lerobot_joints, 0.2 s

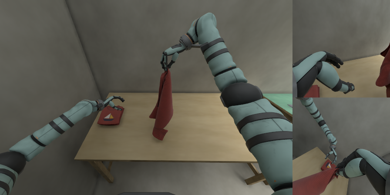R joints 87 31 -18 52 139 -129 0, 550 -96 502, -2 16 -99, 0 99 16, 0, tips 10 37 104, 18 39 105, 3 42 106. L joints 37 52 -34 93 95 -33 36, 564 159 259, 9 -79 -61, -97 7 -23, 55, tips 12 -6 105, 18 -73 105, 3 -74 105. Torso joints 338. Base. Head 0 36. Camera 101 0 683, 78 0 -62, 0 -100 0
{"right_j1.pos": 87.3, "right_j2.pos": 30.9, "right_j3.pos": -18.2, "right_j4.pos": 52.0, "right_j5.pos": 139.4, "right_j6.pos": -129.5, "right_j7.pos": 0.0, "right_grip.pos": 0, "right_thumb_x.pos": 10.1, "right_thumb_y.pos": 36.6, "right_thumb_z.pos": 104.4, "right_index_x.pos": 17.8, "right_index_y.pos": 39.2, "right_index_z.pos": 104.5, "right_middle_x.pos": 2.7, "right_middle_y.pos": 42.2, "right_middle_z.pos": 106.0, "left_j1.pos": 37.1, "left_j2.pos": 52.2, "left_j3.pos": -33.7, "left_j4.pos": 93.2, "left_j5.pos": 95.1, "left_j6.pos": -33.0, "left_j7.pos": 36.3, "left_grip.pos": 69, "left_thumb_x.pos": 12.4, "left_thumb_y.pos": -5.6, "left_thumb_z.pos": 104.5, "left_index_x.pos": 18.0, "left_index_y.pos": -73.4, "left_index_z.pos": 105.3, "left_middle_x.pos": 3.2, "left_middle_y.pos": -73.7, "left_middle_z.pos": 105.3, "t1.pos": 338.4, "forward.pos": 0.0, "left.pos": 0.0, "turn_left.pos": 0.0, "pan.pos": 0.0, "tilt.pos": 35.9}

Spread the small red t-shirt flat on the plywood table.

{"right_j1.pos": 90.1, "right_j2.pos": 28.9, "right_j3.pos": -19.6, "right_j4.pos": 47.3, "right_j5.pos": 144.1, "right_j6.pos": -134.5, "right_j7.pos": -2.7, "right_grip.pos": 0, "right_thumb_x.pos": 18.2, "right_thumb_y.pos": 71.2, "right_thumb_z.pos": 83.3, "right_index_x.pos": 14.8, "right_index_y.pos": 17.1, "right_index_z.pos": 91.4, "right_middle_x.pos": 4.0, "right_middle_y.pos": 29.2, "right_middle_z.pos": 98.2, "left_j1.pos": 38.2, "left_j2.pos": 49.9, "left_j3.pos": -33.8, "left_j4.pos": 89.7, "left_j5.pos": 99.5, "left_j6.pos": -34.0, "left_j7.pos": 36.1, "left_grip.pos": 70, "left_thumb_x.pos": 12.6, "left_thumb_y.pos": -4.4, "left_thumb_z.pos": 104.9, "left_index_x.pos": 18.0, "left_index_y.pos": -73.5, "left_index_z.pos": 105.3, "left_middle_x.pos": 3.2, "left_middle_y.pos": -73.7, "left_middle_z.pos": 105.3, "t1.pos": 338.4, "forward.pos": -0.1, "left.pos": 0.2, "turn_left.pos": 0.0, "pan.pos": 0.0, "tilt.pos": 35.9}
